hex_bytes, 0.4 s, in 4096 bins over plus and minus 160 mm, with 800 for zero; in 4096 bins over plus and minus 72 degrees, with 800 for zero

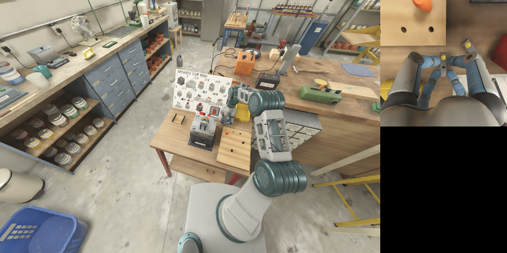R 268 740 614, 0 100 0, -44 0 90, 28, tips 0 -23 157, 23 0 157, 0 24 157, -23 0 157. Base. Camera 748, 0 80 60, 100 0 0

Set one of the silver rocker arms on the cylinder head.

8017FB83D800800800E508008337EE7B98007E48007B07E28578007E4800800800
